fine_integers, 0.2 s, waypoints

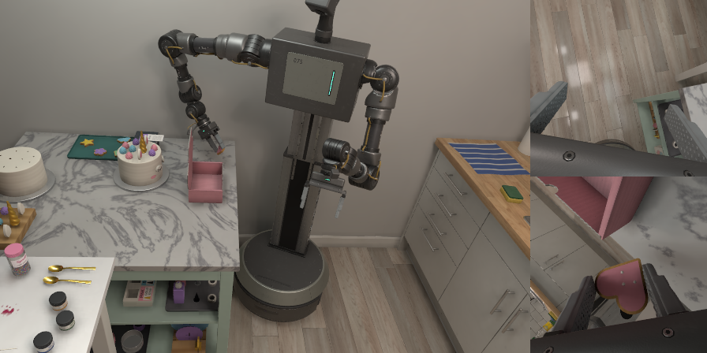R 82 -391 932, 15 67 -73, -33 -66 -67, 53. L 521 170 1099, 53 0 -85, 1 -100 0, 110. Base. Camera 1569 238 1953, -78 -20 -59, -32 94 10
8221,-39150,93209,-23400,4776,-150,5346,52088,16954,109854,30187,128,8684,11000,0,0,0

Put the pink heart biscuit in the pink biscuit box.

10739,-37735,94876,-24320,2443,-2567,5096,52060,16950,109780,30285,118,8510,11000,7,0,-4
